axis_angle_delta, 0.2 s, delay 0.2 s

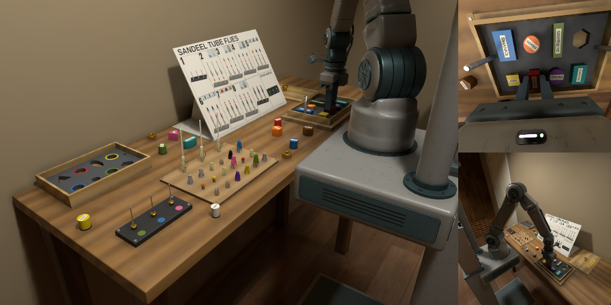R 308 -314 47, 0 -1 -100, -3 -100 1, 21. Base. Camera -131 835 480, 54 -71 -46, -80 -60 -3

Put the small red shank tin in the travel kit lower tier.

position: 0.1 0.0 -0.8; rotation: 0.00 0.00 1.00 0.8; gripper: 0.0
base: 0.0 0.0 0.0
